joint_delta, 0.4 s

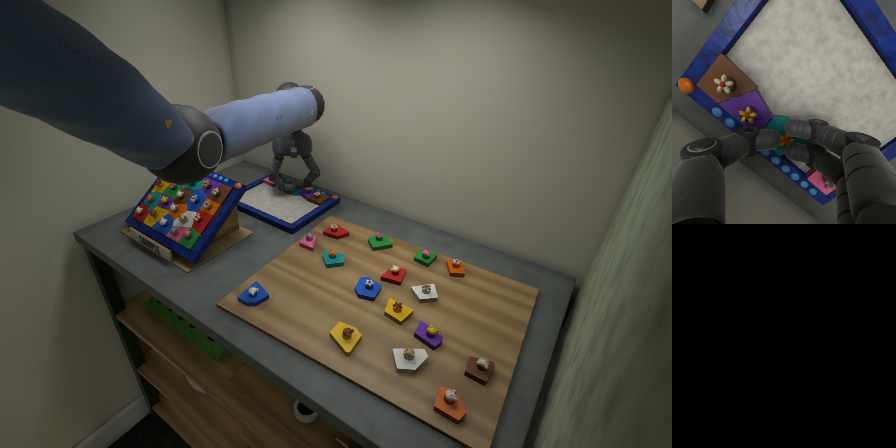R joints 42 8 6 46 -53 -88 -65, 965 -325 27, 0 0 -100, -32 95 0, 4, tips 0 -16 158, 15 10 160, -15 11 160. Torso joints 924. Base. Camera -20 -671 563, 82 18 -54, 23 -97 2

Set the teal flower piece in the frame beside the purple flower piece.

R499499502502498498501502t500498500i500502500m500502500 B500500500
